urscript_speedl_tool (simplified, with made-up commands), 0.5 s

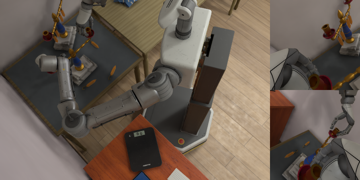R -361 1409 952, 0 100 1, -53 1 -85, 34, tips 14 25 134, 25 75 136, 6 76 135, -11 77 131. L -559 1407 722, 0 100 0, 73 0 -69, 37, tips 14 -24 134, 24 -77 136, 6 -76 136, -11 -76 132. Base. Camera 1702, -6 92 38, 100 7 0

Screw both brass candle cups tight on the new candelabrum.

right: speedl(in_tool([0.001, 0.001, -0.001, 0.00, 0.00, -0.74]), a=5)
right: rq_move(229)
right: set_thumb([0.000, 0.010, -0.002])
right: set_index([-0.001, -0.012, -0.002])
right: set_middle([0.002, -0.006, -0.001])
right: set_ring([0.000, -0.014, 0.000])
left: speedl(in_tool([0.001, -0.002, -0.001, 0.00, 0.00, -0.52]), a=5)
left: rq_move(199)
left: set_thumb([0.002, -0.013, -0.002])
left: set_index([0.000, 0.007, -0.002])
left: set_middle([0.000, 0.005, -0.002])
left: set_ring([0.000, 0.011, 0.000])
set_base([0.000, 0.000, 0.000])
